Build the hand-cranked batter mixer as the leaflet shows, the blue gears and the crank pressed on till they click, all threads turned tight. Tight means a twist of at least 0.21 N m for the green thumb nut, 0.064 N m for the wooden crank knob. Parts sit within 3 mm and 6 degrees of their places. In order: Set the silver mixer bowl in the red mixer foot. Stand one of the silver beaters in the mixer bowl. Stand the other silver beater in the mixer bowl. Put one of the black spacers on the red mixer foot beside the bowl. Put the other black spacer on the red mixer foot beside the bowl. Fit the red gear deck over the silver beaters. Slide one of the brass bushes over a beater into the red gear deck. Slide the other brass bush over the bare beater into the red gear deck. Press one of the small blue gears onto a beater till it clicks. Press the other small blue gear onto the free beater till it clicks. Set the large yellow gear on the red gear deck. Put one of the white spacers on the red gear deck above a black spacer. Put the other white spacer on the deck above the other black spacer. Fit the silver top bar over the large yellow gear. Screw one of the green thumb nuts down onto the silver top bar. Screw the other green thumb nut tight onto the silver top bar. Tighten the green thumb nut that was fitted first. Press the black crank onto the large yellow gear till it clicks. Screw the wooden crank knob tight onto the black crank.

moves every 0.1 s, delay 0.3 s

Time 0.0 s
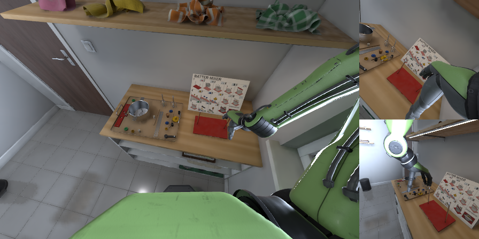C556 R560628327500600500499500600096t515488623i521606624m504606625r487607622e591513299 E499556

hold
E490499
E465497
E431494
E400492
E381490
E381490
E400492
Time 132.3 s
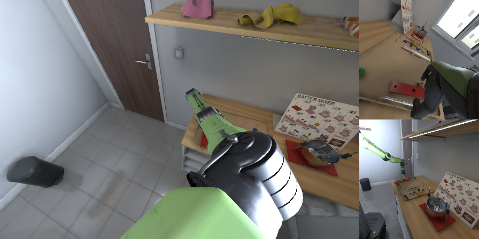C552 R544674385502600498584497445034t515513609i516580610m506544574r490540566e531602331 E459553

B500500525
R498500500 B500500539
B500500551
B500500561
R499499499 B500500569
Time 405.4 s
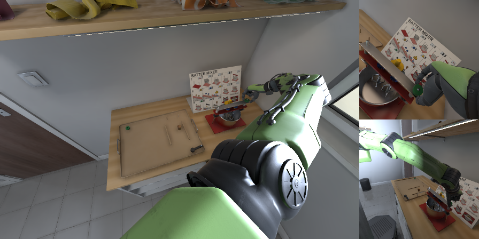C552 R611635396499600500451499587015t506527624i523568626m507544571r490542562e592558320 E459553

Ri498502500
hold
hold
R500489500500496500500
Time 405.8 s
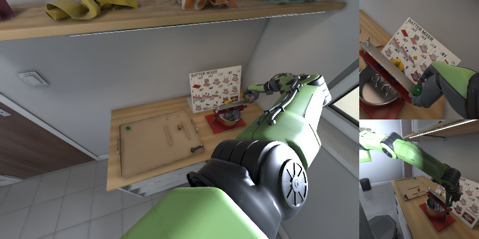C552 R611635396499600500451500587021t515522624i516572625m506544574r490540566e592558320 E459553

R500477501501491501500
R499469505506489502500
R496469509510490505500t500497500i500503500
R486476510512490507500
R474485510511488509500
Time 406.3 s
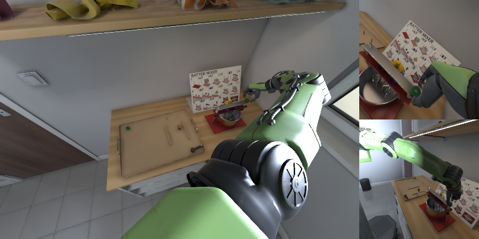C552 R611631396498600500446499584021t515522624i515572625m506544574r490540566e591557321 E459553

R463493509511487510500
R457497508510487510500
R452500508510487509500
R449502507509488509500
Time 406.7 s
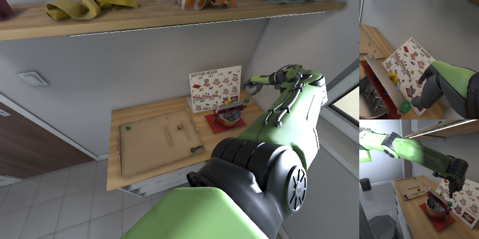C552 R605621401488598514435482574025t515519624i515575625m506544574r490540566e591558321 E459553

R447504506509489508500
R447506506509491507500
R446507507510493505500
R447509507510496504500
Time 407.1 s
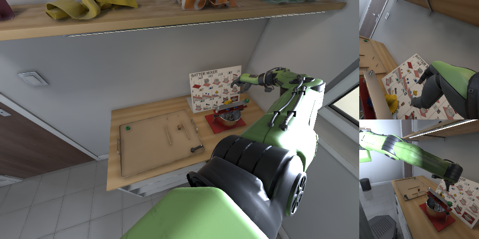C552 R586620405473593524426464557026t515519624i515575625m506544574r490540566e591560321 E459553

R448510508509499502500
R451511509509502500500
R456511509509505498500
R461510507508507497500
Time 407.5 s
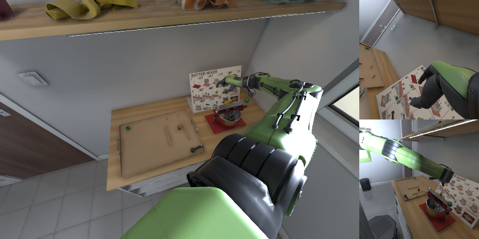C552 R564623408463587532424451544026t515519624i515575625m506544574r490540566e592565320 E459553

R465509506506508497500
R467507504506509497500
R470506503505509497500
R472504501505510497500
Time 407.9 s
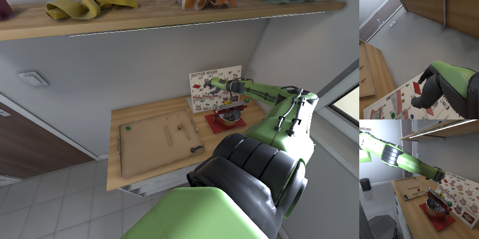C552 R546628412467583544426448542026t515519624i515575625m506544574r490540566e592570318 E459553

R474505499504511498500
R475504497503512498500
R476502495502512499500
R476501494502512499500
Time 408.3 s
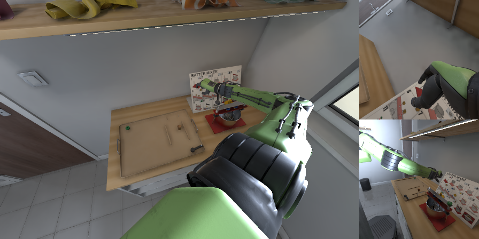C552 R533630413477581554429448548026t515519624i515575625m506544574r490540566e591575317 E459553

R475502493500513500500
R473503492499514502500
R469505491497514504500
R464506491495514506500
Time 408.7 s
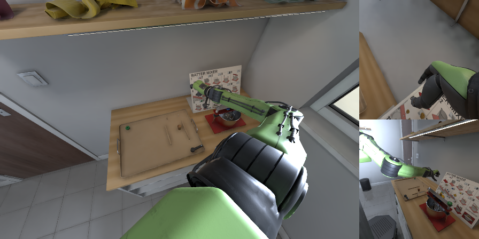C552 R524631412488579560437447557026t515519624i515575625m506544574r490540566e588584314 E459553

R459510493492514508500
R455514495489513508500
R453518497487511507500
R453520497485509506500
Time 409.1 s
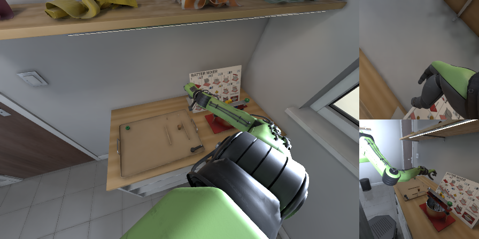C552 R512633408495581558452447570026t515519624i515575625m506544574r490540566e578602311 E459553

R454523496483507504500
R456525495482505502500
R458528494482503500500
R460530493482502499500
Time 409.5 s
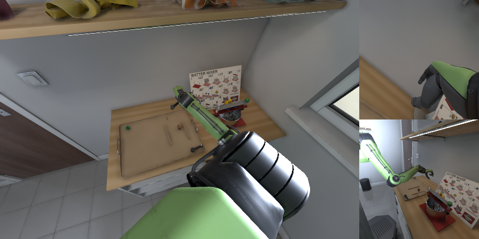C552 R493640406495590544470457585026t515519624i515575625m506544574r490540566e553618310 E459553

R465531492484500498500
R471530491487499498500
R479528492490498498500
R485525493492499498500
